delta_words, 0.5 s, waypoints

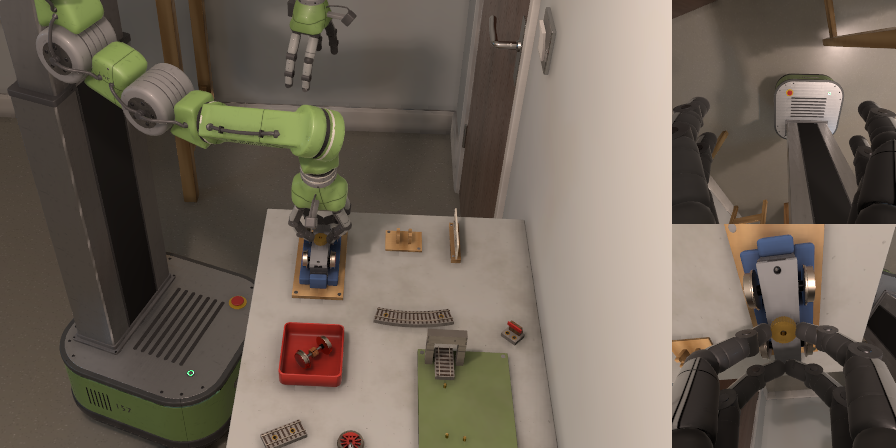R -18 1072 1165, 3 98 20, -99 0 14, 19, tips 18 -17 147, 18 17 146, -18 7 143, -18 -6 143. L -43 988 1567, 0 100 0, -38 0 -93, 126, tips 18 74 147, 18 -74 147, -18 -74 147, -18 74 147. Base. Camera 1148, 0 67 74, 100 -1 0

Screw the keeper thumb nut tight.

R right 13 near 11 cw 64 close 15t500510496i500485494m500498499r500502499 L right 0 tipaway 0 B500500500
